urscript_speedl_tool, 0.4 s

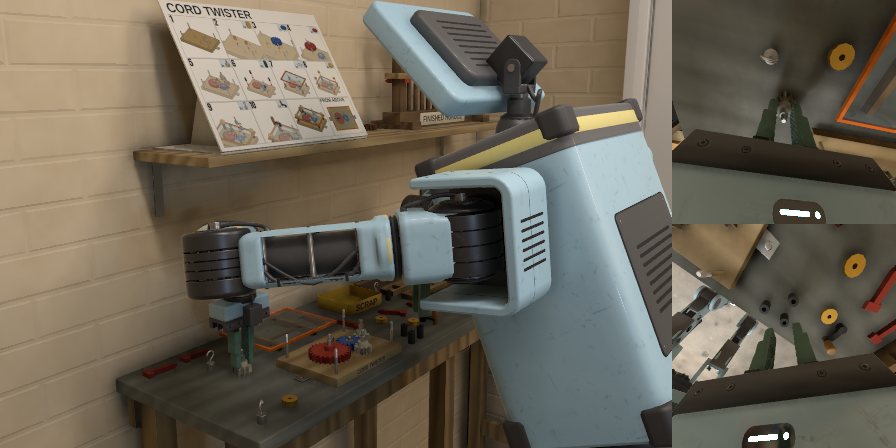R 174 474 1376, 0 100 0, -24 0 97, 25. L -184 512 1207, 0 100 0, 63 0 78, 19. Base. Camera 540, 0 21 98, 100 1 0

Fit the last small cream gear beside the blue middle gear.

speedl(in_tool([0.000, 0.000, 0.000, 0.00, 0.00, 0.00]), a=5) # right
rq_move(197) # right
speedl(in_tool([-0.017, 0.046, -0.144, 0.00, 0.00, -0.12]), a=5) # left
rq_move(255) # left
set_base([0.000, 0.000, 0.000])
